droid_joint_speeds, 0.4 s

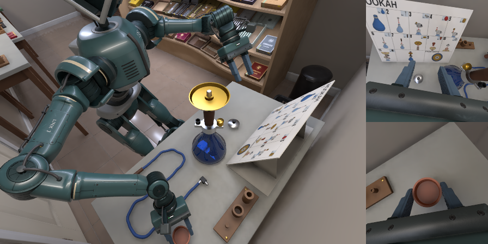R joints 95 74 -123 103 -136 58 94, 475 -487 63, 41 -39 -82, -69 -73 0, 57. L joints 80 30 -60 102 -115 82 31, 548 44 315, 52 -37 -77, -58 -82 1, 50. Torso joints 327. Base. Camera 575 -519 722, -31 55 -77, 93 36 -11

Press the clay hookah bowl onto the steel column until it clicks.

[0.06, 0.05, 0.04, 0.06, 0.05, 0.08, -0.07, 0.58, 0.00, 0.00, 0.00, 0.00, 0.00, 0.00, 0.00, 0.54, 0.000, 0.000, 0.000, 0.000]
